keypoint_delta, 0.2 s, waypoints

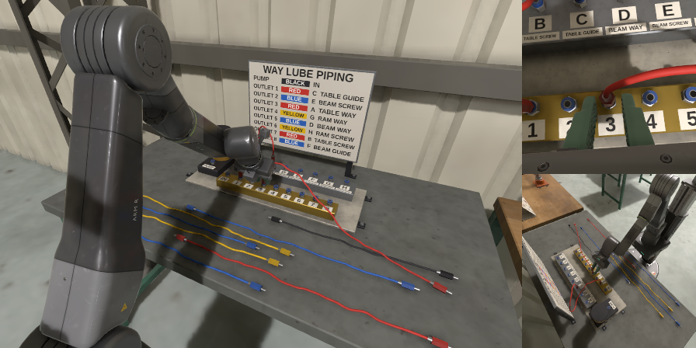R 6 487 742, 23 83 50, 90 1 -44, 24. Base. Camera 1356, 0 53 85, 100 0 0

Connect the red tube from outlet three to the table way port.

R495474490500501501500501500 B500500500
